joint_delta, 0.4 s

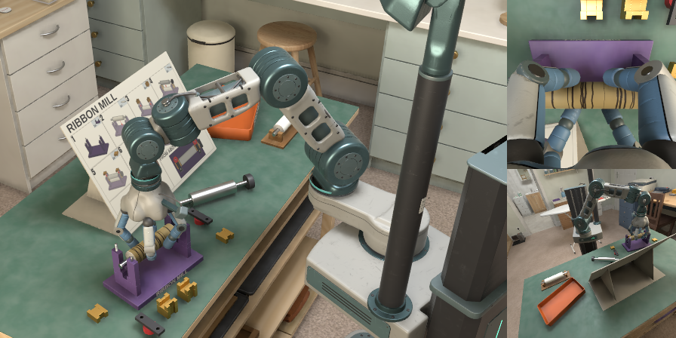R joints -12 -58 27 87 0 66 16, 368 438 92, 0 0 -100, 59 81 0, 47, tips 0 -33 157, 33 0 157, 0 34 157, -34 0 157. Torso joints 510. Base. Camera -579 1028 1090, 59 -55 -59, -67 -74 2

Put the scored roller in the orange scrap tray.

R486531444448498608472485t500512495i483500493m500482492r519500492
